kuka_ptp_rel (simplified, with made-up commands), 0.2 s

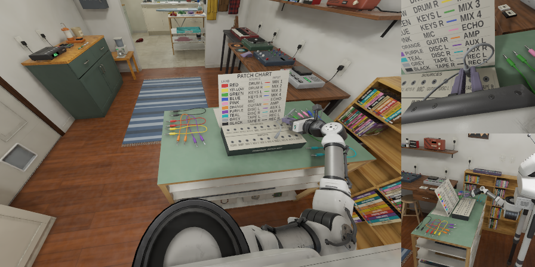R joints 94 68 -68 67 107 -56 -53, 724 -535 864, 87 13 -47, 15 -99 0, 13. Torso joints 567. Base. Camera 248 -9 1356, 66 -8 -75, -12 -99 0

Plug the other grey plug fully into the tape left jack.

PTP_REL {A1 0.05, A2 -0.45, A3 -0.01, A4 -0.01, A5 -0.21, A6 0.08, A7 -0.32}
GRIP(0.0)
